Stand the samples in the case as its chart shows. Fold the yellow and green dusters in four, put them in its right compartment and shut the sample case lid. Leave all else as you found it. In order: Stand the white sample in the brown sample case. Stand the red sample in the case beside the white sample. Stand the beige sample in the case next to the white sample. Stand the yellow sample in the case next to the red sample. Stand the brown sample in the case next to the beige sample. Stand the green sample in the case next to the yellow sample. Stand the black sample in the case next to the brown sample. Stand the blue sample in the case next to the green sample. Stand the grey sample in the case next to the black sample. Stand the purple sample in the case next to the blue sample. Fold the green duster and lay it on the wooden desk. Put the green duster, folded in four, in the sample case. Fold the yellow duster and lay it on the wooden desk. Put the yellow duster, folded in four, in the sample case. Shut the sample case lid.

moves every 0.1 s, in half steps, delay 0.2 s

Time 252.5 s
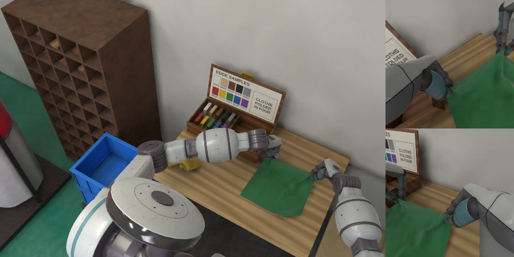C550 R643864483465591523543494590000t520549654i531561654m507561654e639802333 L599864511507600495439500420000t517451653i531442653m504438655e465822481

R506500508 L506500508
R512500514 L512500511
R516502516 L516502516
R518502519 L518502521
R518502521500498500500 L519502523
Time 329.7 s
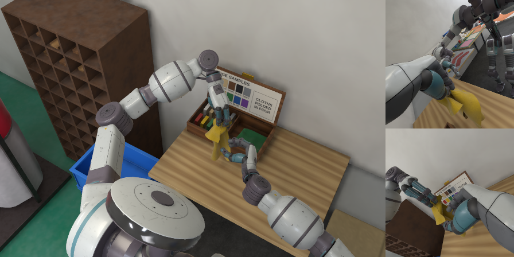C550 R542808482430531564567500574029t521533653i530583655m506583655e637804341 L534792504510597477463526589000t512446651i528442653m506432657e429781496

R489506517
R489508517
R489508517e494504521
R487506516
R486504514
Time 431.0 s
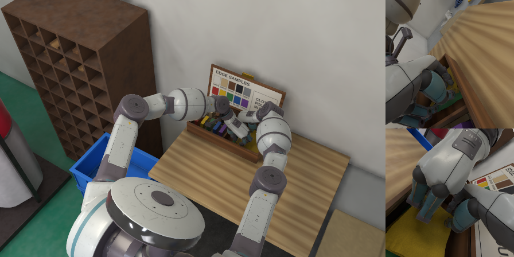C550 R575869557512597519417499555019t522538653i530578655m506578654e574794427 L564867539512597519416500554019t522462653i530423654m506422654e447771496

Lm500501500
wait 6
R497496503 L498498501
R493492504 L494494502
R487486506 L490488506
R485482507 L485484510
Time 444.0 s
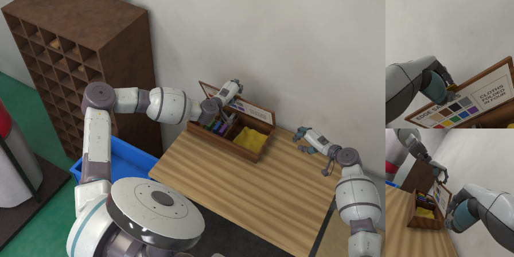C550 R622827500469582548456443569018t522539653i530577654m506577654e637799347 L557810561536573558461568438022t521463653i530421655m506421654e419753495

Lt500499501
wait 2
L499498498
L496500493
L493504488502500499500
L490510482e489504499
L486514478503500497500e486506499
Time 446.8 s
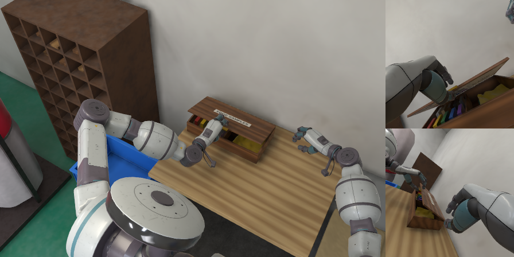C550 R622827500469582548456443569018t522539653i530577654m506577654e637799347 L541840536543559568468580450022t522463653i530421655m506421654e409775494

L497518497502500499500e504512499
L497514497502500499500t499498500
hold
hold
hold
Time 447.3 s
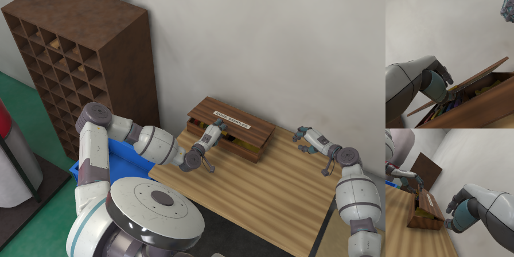C550 R622827500469582548456443569018t522539653i530577654m506577654e637799347 L541846535544557569469582451021t522462654i530421655m506421654e410780494

Lt500499499
R500500500
L500500500
L499502498
L497502500503500500500
L497504500
L499508498502500499500
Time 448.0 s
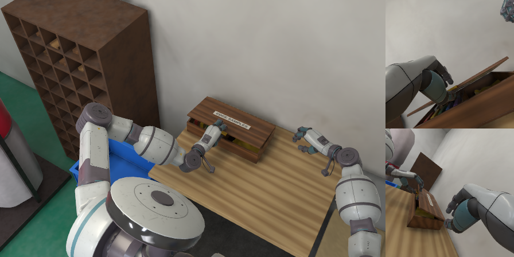C550 R622827500469582548456443569018t522539653i530577654m506577654e637799347 L541846535544557569469582452022t521463653i530421655m506421654e410780494

L499512496
L497514497502500499500
L499512498
L499512498
L500510497502500499500
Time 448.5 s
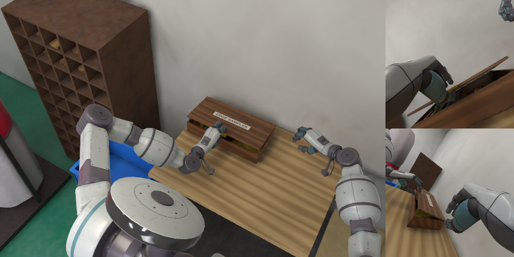C550 R622827500469582548456443569018t522539653i530577654m506577654e637799347 L540849535544556570470583453021t521463653i530421655m506421654e410782494

L499512498e507504502
L499512498502500499500
L500512500
L500512500
L499512498502500499500
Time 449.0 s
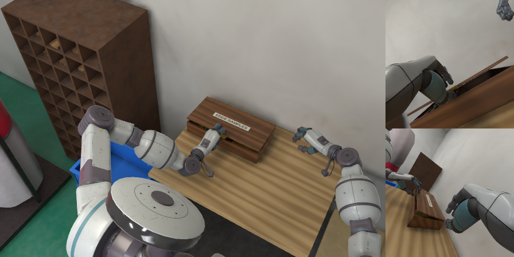C550 R622828500469582548456443569018t522539653i530577654m506577654e637799347 L540852534545555571471584454021t521463653i530421655m506421654e411784494

L499514498
L499512498502500499500t500498500
L500512500
L500512500502500499500
L500512500e508504501
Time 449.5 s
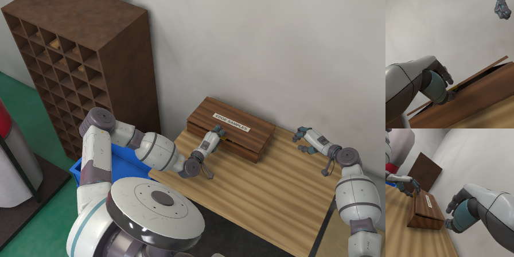C550 R622827500469582548456443569018t522539653i530577654m506577654e637799347 L540855534545554571471584455021t521463653i530421655m506421654e412787494

L500512500
L500508500
L500506500
L500502500t500499500
hold
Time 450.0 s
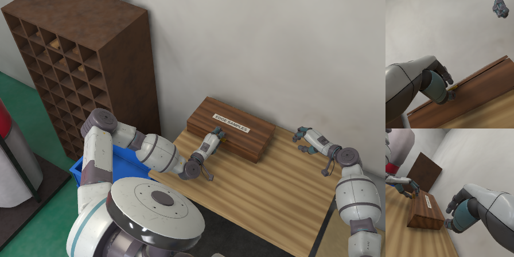C550 R622827500469582548456443569018t522539653i530577654m506577654e637799347 L540858534545553572472585455021t521462653i530421655m506421654e413788494

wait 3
L500502500
L500504500
L500506500
L500506500t500501500
L500508500t500501500
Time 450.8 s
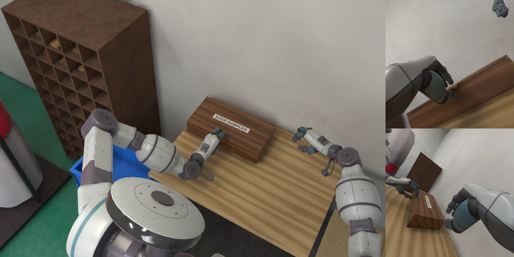C550 R622827500469582548456443569018t522539653i530577654m506577654e637799347 L540858534545553572472585455021t521462653i530421655m506421654e414788494

L502510499
L502510499
L500508500
L497510500i500501500
L498512501500500500500
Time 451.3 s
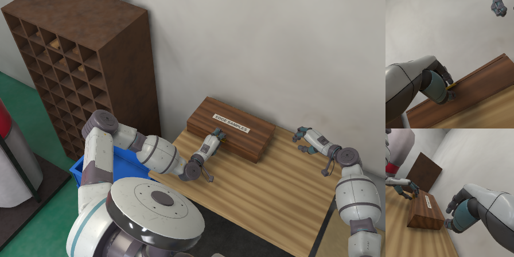C550 R622827500469582548456443569018t522539653i530577654m506577654e637799347 L540860534546553572472585455022t521463653i530420655m506420654e414790494

L501500502m500502500
L501498502i500503499
Lm500503500
Li500503499
hold
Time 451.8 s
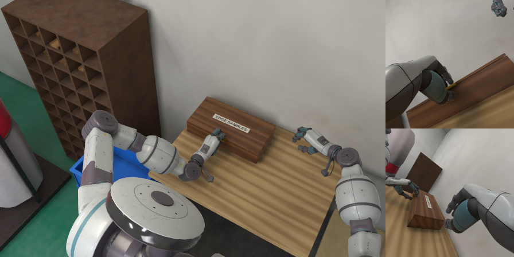C550 R622827501469582548456443569018t522539653i530577654m506577654e637799347 L540860534546553572472585455021t521463653i530421655m506421655e414790494

hold
R499500496500502500500t500496500i500504500m500504500 L497500497t500503500i500498500m500498500
R498500491t500493500i500508500m500508500 L494498492t500507500i500494500m499493500
R496498485497506500500t500490500i500511500m500510500 L490494485t500510500i499489500m499489500
R493496480497508500500t500489500i500511500m500511500 L488492479t500511500i500487500m500488500
R492494475497510500500t500488500i500511500m500511500 L485494476t500511500i500488500m501489500e489496499
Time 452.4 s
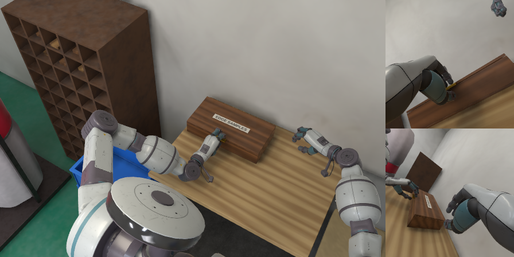C550 R622827499470582548457443570028t522534653i530582654m506582654e638799345 L539860533546553572472585455029t521467653i530418654m505417655e412790494

R492498472497510500500t500488500i500511500m500511500 L481496474t500511500i500489500m501490500e487496497
R491498474496510498500t500488500i500511500m500511500 L481494474t500512500i500490500m500490500e485496497
R490496472497510497500t500488500i500511500m500511500 L479490476t500512500i500489500m500489500e479494497
R490498472496508498500t500488500i500511500m500511500 L478486480497500503500t500512500i500489500m500489500
R491496471497510500500t500488500i500511500m500512500 L477478485494502505500t500512500i500489500m500489500
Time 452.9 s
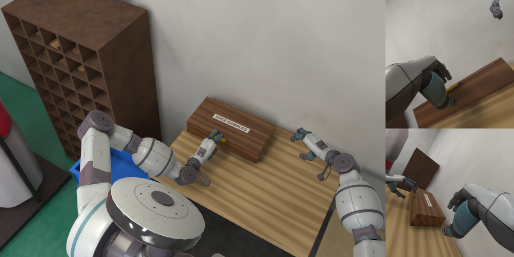C550 R620827494474584548462445575059t521518653i530598654m505598654e640795337 L536858528546553572472585455060t521482653i530401655m506401655e409789493

R491496471497510500500t500489500i500511500m500512500 L479474491492502506500t500512500i500489500m500489500
R491498471497510500500t500489500i500511500m500511500 L479474491492502506500t500511500i500489500m500489500
R491496474497510500500t500489500i500510500m500511500e505466469 L481474493491502505500t500511500i500490500m500488500e454484489
R491498474496510498500t500489500i500507501m500511500e507462471 L481470495491502505500t500511499i500491500m500488499e447490484
R491496474496510498500t500489499i500508500m500511500e504462471 L478472495491502505500t501510498m500489499e450488484
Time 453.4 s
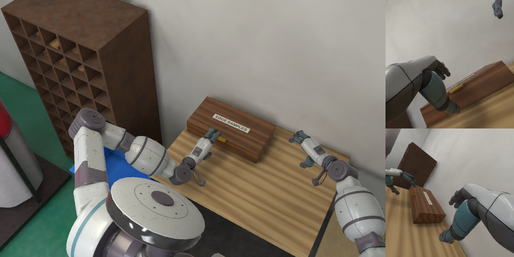C550 R618826486480585548469448580098t521499653i530617655m505617655e642787327 L530853523544558568468581451100t521502653i530382655m506382655e399784491

R490498472496510498500e504466471 L478472495492504506500i500495499
R491496471497510500500i500506499e504462473 L481470495492504506500i500496499
R491498471497508500500 L479474494491502508500t500501500i500496499
R492496472497508500500 L479472494490502506500
R491496474496510498500 L481472495491502505500
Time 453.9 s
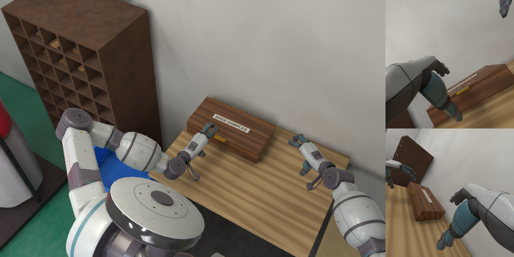C550 R616826480485587547475450583119t521487652i530628654m505630655e643780321 L525847522543565563463576447119t522513652i530372654m506370654e390780488

R490498472496510498500 L479470497491502505500
R490496472496510498500e499466477 L479472494491502505500
R490498472496510498500e499476477 L479470494492502506500
R490496472497510500500e499486477 L481472495492502506500e469470485
R491502471496510501500e498500476 L479474497491502508500
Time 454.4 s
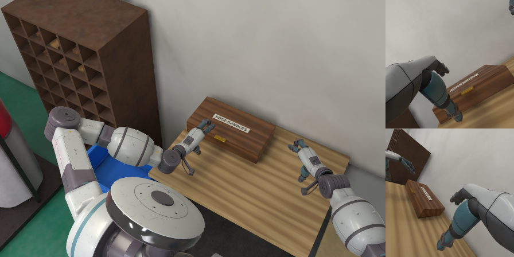C550 R614825472490588546483453587119t521486652i530628654m505630655e643770313 L519839520540572557458569441119t521514652i530370653m506370654e380773484

R491494474496510498500e498502476 L481470495491504505500
R490498472496510498500 L479472494491502505500
R491496474496510498500 L481472495491502505500
R492496475497510500500 L482472497492502506500
R493500480497508500500 L485478497492502506500
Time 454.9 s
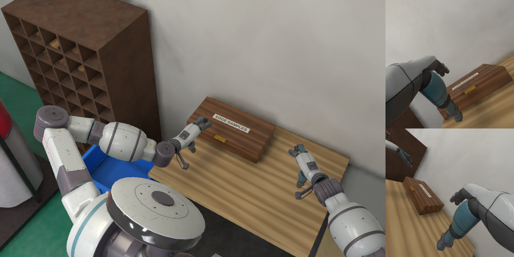C550 R612824466495590544490456589119t521486652i530628654m505630655e643771308 L514833519537577551454563438119t521514652i530370653m506370654e373769480

R496500483497506500500 L487484497
R497500490497504500500 L492488496497502503500
R498500494 L494494500
hold
hold
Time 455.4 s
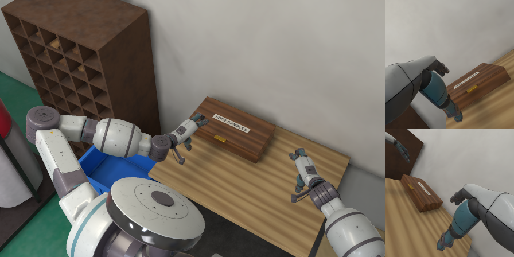C550 R611824460498591542496458590119t521486652i530628654m505630655e642772304 L511828517535581546450558436119t521514652i530370653m506370654e368766477

hold
hold
hold
hold
hold
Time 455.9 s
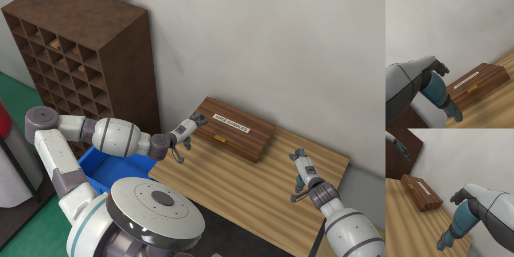C550 R611824460498591542496458591119t521486652i530628654m505630655e642772303 L510828518535582546450558436119t521514652i530370653m506370654e367765477

hold
hold
hold
hold
hold
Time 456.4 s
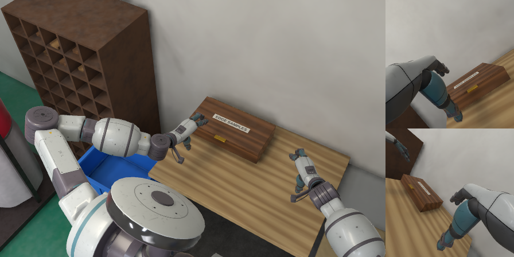C550 R611824460498591542496458591119t521486652i530628654m505630655e642772303 L510828518535582546450558436119t521514652i530370653m506370654e367765477

done
